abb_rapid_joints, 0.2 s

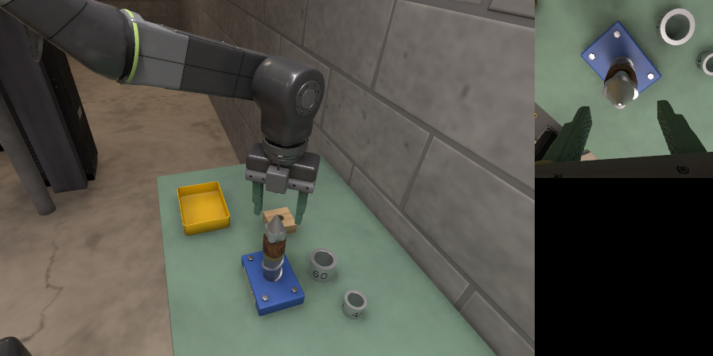R joints -10 39 70 0 71 146, 621 38 223, 0 0 -100, 70 -71 0, 64. Torso joints 485. Camera 388 -299 600, 42 68 -60, 87 -49 5
MoveAbsJ [-10.5,39.2,69.6,0.0,71.3,145.7], vmax, fine, tool0;
g_MoveTo 63.6;
Set_torso [485.0];

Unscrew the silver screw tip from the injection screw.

MoveAbsJ [-10.7,40.3,70.5,0.0,69.4,142.5], vmax, fine, tool0;
g_MoveTo 53.6;
